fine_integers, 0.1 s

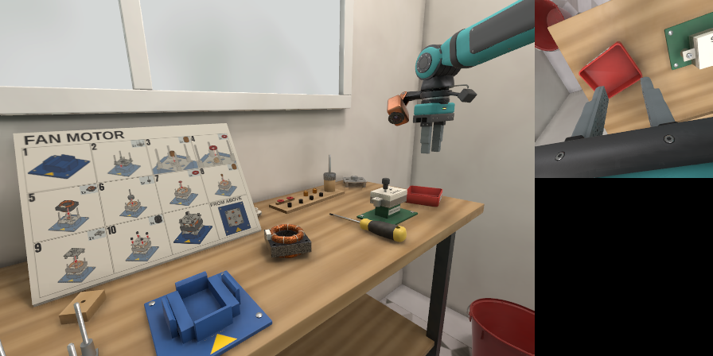R 515 -110 168, 0 -1 -100, -7 100 -1, 40. Camera 72 581 262, 90 -38 -22, -40 -91 -5
51538,-10966,16778,1176,-31347,97,3997

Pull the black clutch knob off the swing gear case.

50452,-4680,16280,1725,-31348,-30,3997
